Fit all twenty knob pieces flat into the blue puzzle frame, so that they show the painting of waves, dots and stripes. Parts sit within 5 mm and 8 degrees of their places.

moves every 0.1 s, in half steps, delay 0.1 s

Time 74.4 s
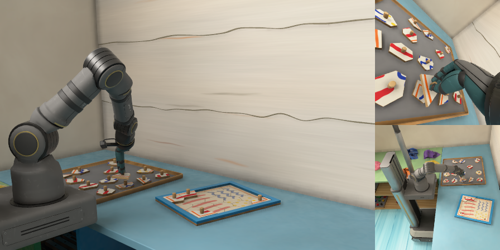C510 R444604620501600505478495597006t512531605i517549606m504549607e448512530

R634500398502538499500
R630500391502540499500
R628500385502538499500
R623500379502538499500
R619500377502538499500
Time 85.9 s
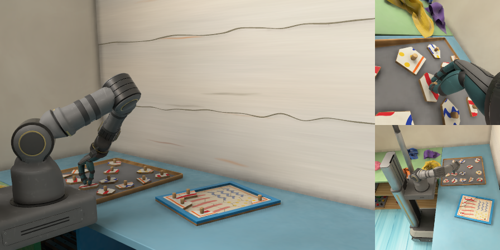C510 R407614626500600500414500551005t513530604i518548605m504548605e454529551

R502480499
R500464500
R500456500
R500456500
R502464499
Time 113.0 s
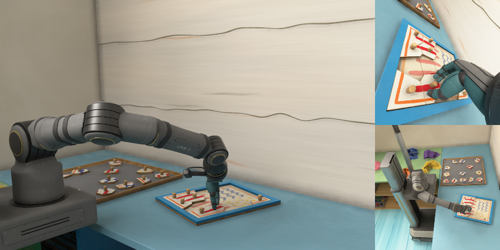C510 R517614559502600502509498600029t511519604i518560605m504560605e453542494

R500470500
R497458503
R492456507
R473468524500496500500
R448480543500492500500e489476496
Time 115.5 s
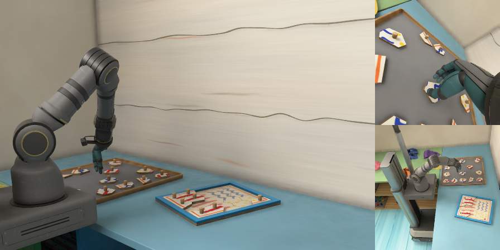C510 R410606639502600497457503590027t513519604i518559605m504559605e438511557

R357500580503480500500
R358500577504482502500e438532587
R366502572503482503500e442540580
R380506566503484503500e446546572
R403512553503486503500
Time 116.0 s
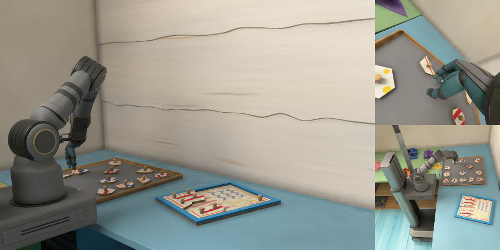C510 R384606655501600498446502584027t513519604i518559605m504559605e427516572

R425516539504490502500
R455514524
R475510514
hold
hold
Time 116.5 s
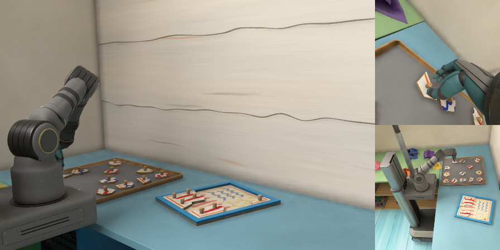C510 R371609662500600500441500581027t513519604i518559605m504559605e420523582

hold
hold
hold
R502498499
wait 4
R503498497
hold
hold
R503498497
hold
hold
hold
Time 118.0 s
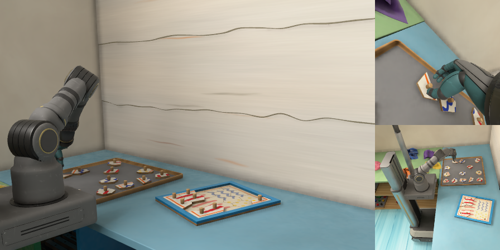C510 R371609662500600500441500581027t513519604i518559605m504559605e419523582

R502508499
R502518499
R502524499
R502524499
hold
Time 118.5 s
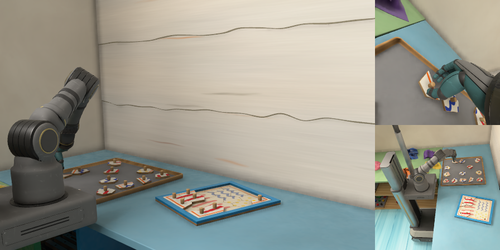C510 R371613662500600500441500581027t513519604i518559605m504559605e419525583

hold
hold
R502500499
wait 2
Rt501511500i500493500m500492500
hold
Ri500493500m500492500
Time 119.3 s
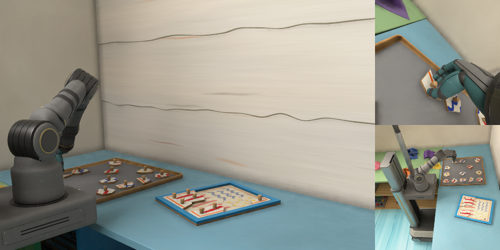C510 R371614662500600500441500581020t513523605i518556606m504556606e419525583

Rt500505500i500493500m500494500
Ri500495500
hold
Rt499502500m500497499
Rt499503499i500497499m500496498
Rt499504498i499497498m500495497
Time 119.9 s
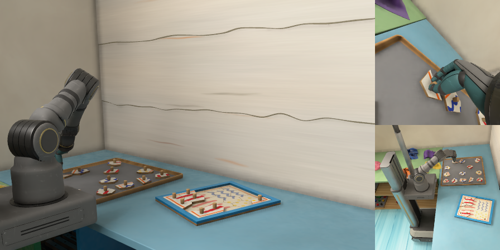C510 R371614662500600500441500581006t514530605i518549606m504549606e419525583

Rt499505498i499496498m500495497
Rt499506498m500495497
Rt499507498i500498499
hold
hold
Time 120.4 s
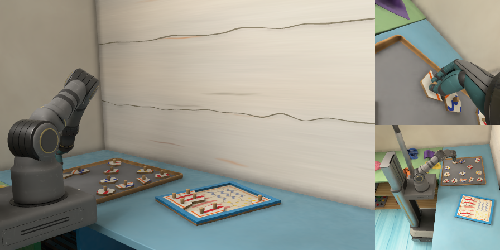C510 R371614662500600500441500581005t513530605i517547604m503547604e419525583

hold
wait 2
R500496500
R500488500
R502478499
R502464499
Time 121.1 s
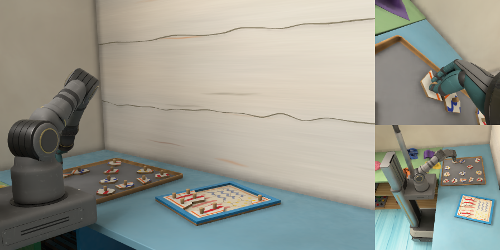C510 R371612662500600500441500581005t513530605i517547604m503547604e419525583

R502454499
R502456499
R502464499
R502476499
hold
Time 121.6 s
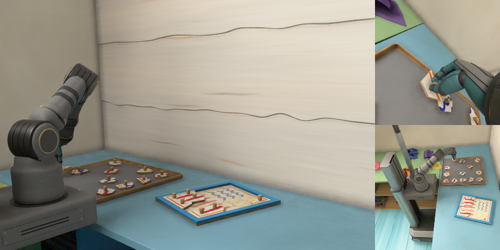C510 R371605662500600500441500581005t513530605i517547604m503547604e420521580

hold
hold
hold
R510498496500502500500
R523498490497508500500
R555498478496522498500
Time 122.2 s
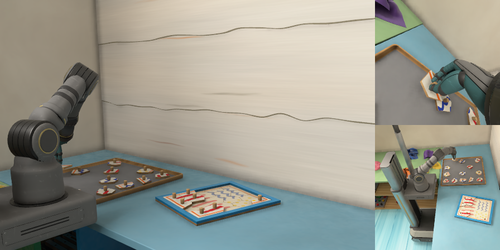C510 R372604662500600500442501582005t513530605i517547604m503547604e420520580

R590496466495538497500
R622496454492552497500
R643494444489560496500
R656494438486566496500
R659494435486568496500
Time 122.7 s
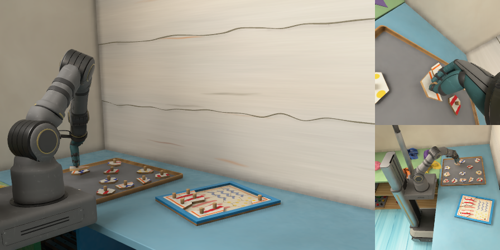C510 R393604653501600494470506595005t513530604i517547604m503547604e420511571

R660494434486570496500
R659494432486570499500
R659494430487568501500
R656496427489568502500
R657496424491568502500
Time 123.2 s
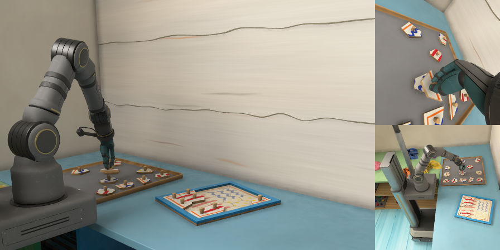C510 R429603636495599484525517595005t513530604i517547604m503547604e419501559

R654496421493568501500
R651498418497568500500
R649500415499568498500
R647500413500568497500
R646500409502568496500
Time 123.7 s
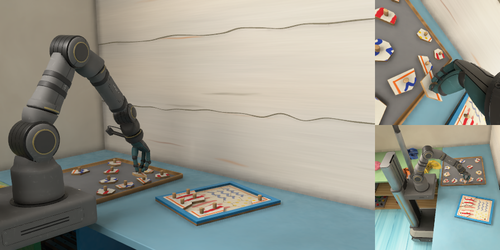C510 R461602618486598487568519571005t513530604i517547604m503547604e420499554

R644502406503568495500
R641502403505568493500
R638502400503568492500e524512503
R638502397502568490500
R637504396501568489500
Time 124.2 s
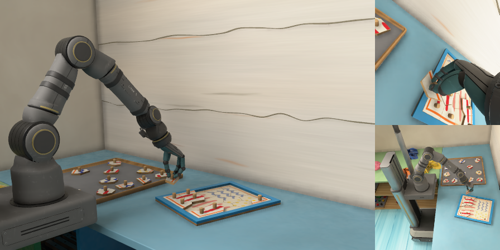C510 R490603597486599497595514529005t513530604i517547604m503547604e425501554

R634502395501568489500
R633502394501568489500
R630502394499568490500
R624504399499564490500
R611506408498558491500
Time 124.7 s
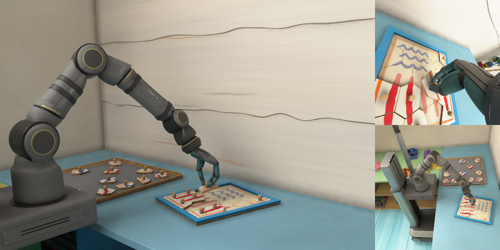C510 R515604577492600502598508484005t513530604i517547604m503547604e432507557

R590510424498546494500
R569514442499534496500
R543512465500522497500
R524508479499514498500
R511504491
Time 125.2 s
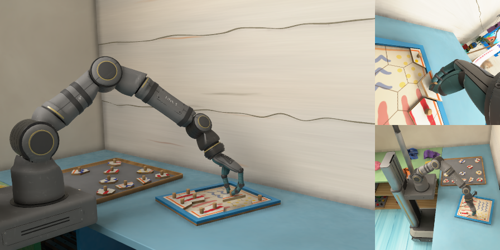C510 R531606563496600503590505457005t513530604i517547604m503547604e442516558

hold
hold
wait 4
R498500501
hold
R498500501
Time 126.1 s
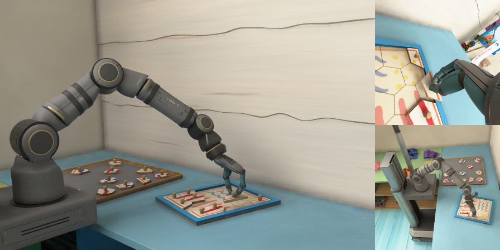C510 R532606562496600502589504455005t513530604i517547604m503547604e443518559

hold
hold
R500510500
R500522500503500500500
R501528502
R500526500
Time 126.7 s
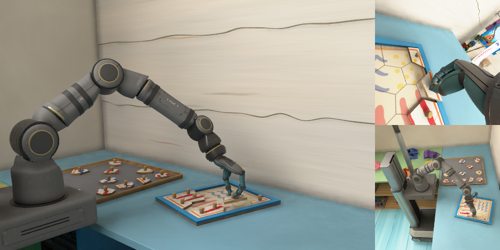C510 R532609562496600503589505455005t513530604i517547604m503547604e444519559

R500520500
R500518500
R500512497
R500508497
R500504494
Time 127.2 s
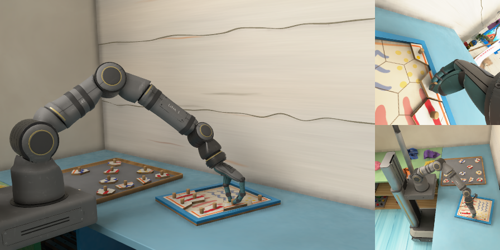C510 R532613562496600503589505455005t513530604i517547604m503547604e445521560

R499504496
R500504497
R500506500
hold
hold
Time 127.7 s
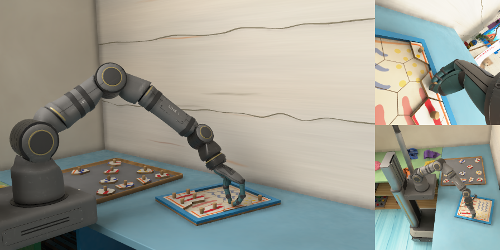C510 R532614562496600503589505455005t513530604i517547604m503547604e445521560

hold
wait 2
Rt497487499i499507500m500507499
Rt498488499
Rt499487499i498507499m501507499
Rt499491499i500506499m500509500
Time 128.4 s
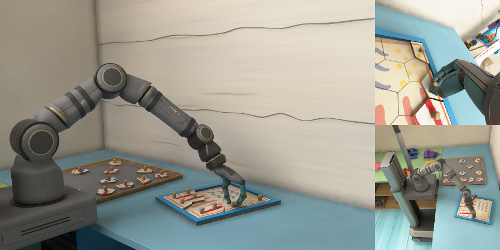C510 R532614562496600503589505455019t511521604i517552604m503553603e445521560

Rt499498500i501508500m500508501
Rt499501501i502506502m500505502
Rt500503501
hold
hold
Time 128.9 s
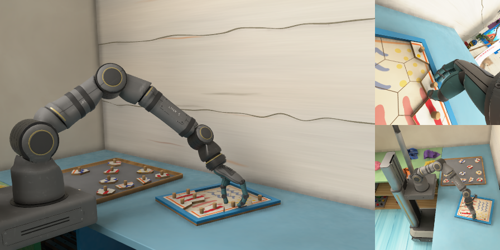C510 R532614562496600503589505455030t511518604i518560605m503560605e445521560

Rt500501500
hold
hold
R497500500496500495500
R496498501493500492500
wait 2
R500498500499500498500
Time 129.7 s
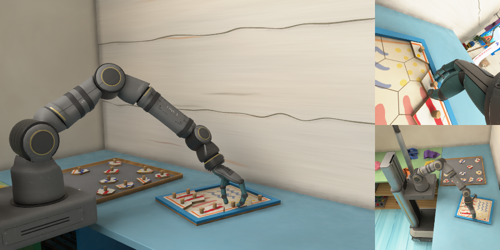C510 R531614562499600501589501455029t511519604i518560605m503560605e443522563

hold
hold
hold
Rt501507500i500494500m500494500
Rt501512500m500493501
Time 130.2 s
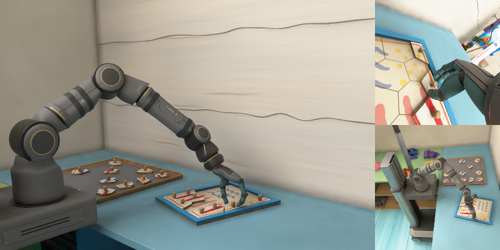C510 R531614562500600500589500455027t511520604i518559606m503559605e443522563

Ri500493500m500493501
Ri500493500m500492500
Ri500493500
hold
Rm500496499
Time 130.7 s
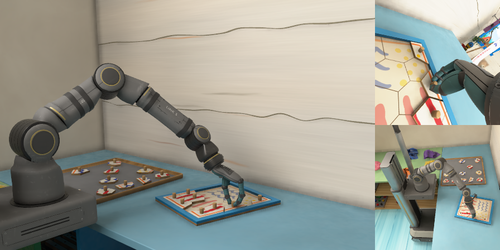C510 R531614562500600500589500455007t512530605i518549606m503550606e443522563

Rt500503500i500497499m500495498
Ri499497499m500494498
Rt501505499i499496499m500494497
Rt501507498i499497499m501494497
Rt501508497
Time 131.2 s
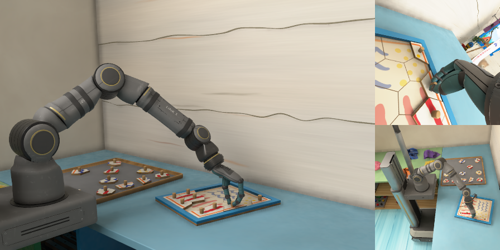C510 R531614562500600500589500455005t512529605i517547605m503547605e443522563

hold
hold
R502498499
Rt500502499i501501500m499502500
Rt500503499
